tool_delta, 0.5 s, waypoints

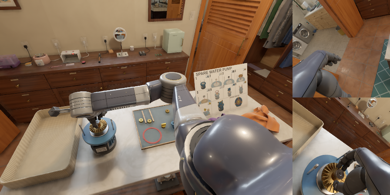R -226 478 407, 0 100 1, -18 -1 98, 30, tips 15 24 124, 23 69 125, 6 69 125, -10 40 66, -21 39 60. L -558 344 -107, -1 100 0, 89 1 -45, 96, tips 15 12 123, 21 -106 124, 4 -106 125, -13 -107 122, -28 -104 102. Base. Head -43 40. Camera 660, 0 63 77, 100 0 0

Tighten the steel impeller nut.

R501501500501500470499t500501500i500500500m500500500r500500500l500500500 L500500500 B500500500
